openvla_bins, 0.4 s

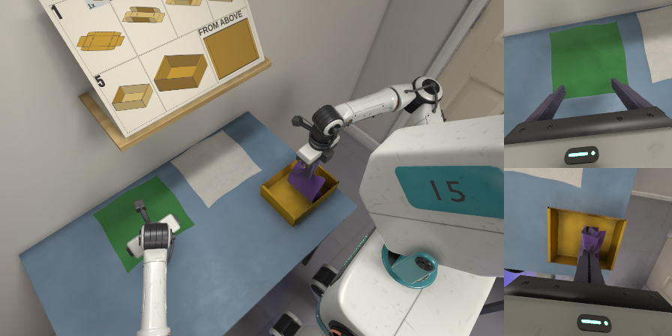R 187 19 989, -2 54 84, 75 -54 37, 2. L -302 201 925, -33 17 93, 76 -54 37, 115. Base. Camera 969, 2 -54 -84

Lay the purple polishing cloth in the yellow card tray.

114 148 136 128 128 128 0 128 128 128 128 128 128 229 128 128 128
